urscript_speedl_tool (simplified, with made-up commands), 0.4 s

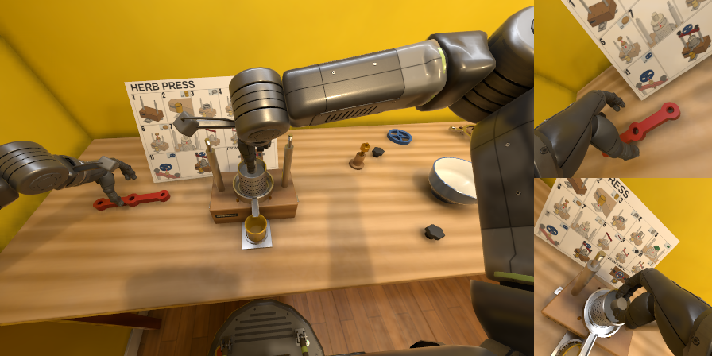R -38 318 324, 0 100 0, -15 0 99, 16, tips 15 29 124, 23 58 125, 6 60 125, -10 43 56, -22 41 51. L -406 430 329, 1 100 0, 17 0 -99, 79, tips 15 0 124, 24 -94 125, 7 -93 126, -10 -40 66, -22 -39 59. Base. Head -5 45. Camera 488, 1 76 65, 100 -1 0

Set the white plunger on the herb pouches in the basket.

right: speedl(in_tool([0.000, 0.000, 0.000, 0.00, 0.00, 0.00]), a=5)
right: rq_move(204)
right: set_thumb([-0.003, -0.045, 0.013])
right: set_index([0.004, 0.026, 0.008])
right: set_middle([0.001, 0.029, 0.011])
right: set_ring([0.000, 0.000, 0.000])
right: set_little([0.000, 0.000, 0.000])
left: speedl(in_tool([0.002, 0.024, 0.041, 0.00, -0.02, -0.02]), a=5)
left: rq_move(81)
left: set_thumb([0.000, -0.019, 0.000])
left: set_index([0.000, 0.021, 0.000])
left: set_middle([0.000, 0.021, 0.000])
left: set_ring([0.000, 0.000, 0.000])
left: set_little([0.000, 0.000, 0.000])
set_base([0.000, 0.000, 0.000])
set_head([0.00, 0.00])
